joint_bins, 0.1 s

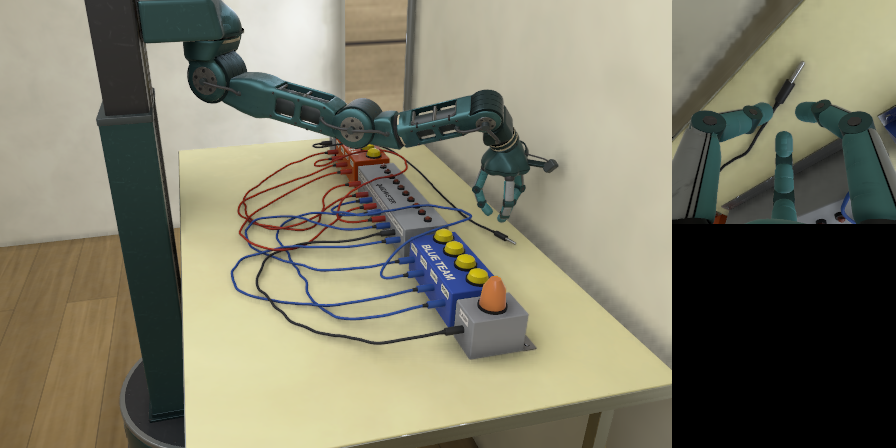R joints 35 71 37 31 -83 131, 633 -320 844, 0 0 -100, -95 -30 0, 27, tips 0 -21 152, 19 11 153, -19 11 152. Torso joints 465. Base. Camera 9 -1398 1417, 21 87 -45, 97 -24 -1

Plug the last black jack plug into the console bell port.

128 128 128 128 128 128 47 128 128 128 128 128 128 128 128 128 128 128 128 128
